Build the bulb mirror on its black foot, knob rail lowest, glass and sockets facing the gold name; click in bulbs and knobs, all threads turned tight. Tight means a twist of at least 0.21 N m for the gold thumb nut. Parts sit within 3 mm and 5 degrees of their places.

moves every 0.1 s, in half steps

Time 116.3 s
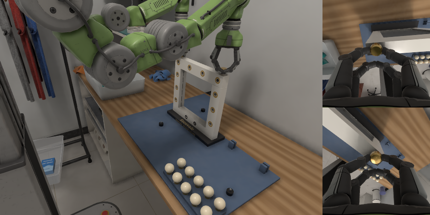C529 R561558434501600499596499473019t519482645i518517645m482504640r482495640e503522390 L523559494500600500543500410018t519516645i518482645m482496640r482505640e455516461

Li501552459
R497498498500500500500 Li501552459
Li501552459
Rt499537477i501449460 Li501552459
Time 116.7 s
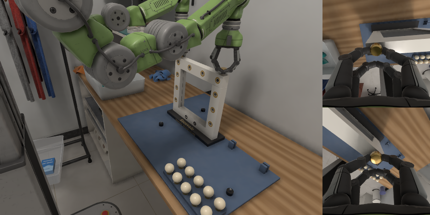C529 R561558434501600499596499473019t519483645i518517645m482504640r482495640e503522390 L523559494500600500543501410018t519516645i518482645m482496640r482505640e455516461

Ri501449459 Li501552459
Rt499524488i501464480m500475484r500525484 Lt500475488i501537480m500525484r500475484
Rt501504498i500493498m500495498r500505498 Lt500495498i500507498m500505498r500495498
Rt501499500i500500501m500501500r500499500 Lt500501500i500499500m500499500r500501500
Rt501499500i500501500m500502500r500498500 Lt500501500i500499500m500498500r500502500
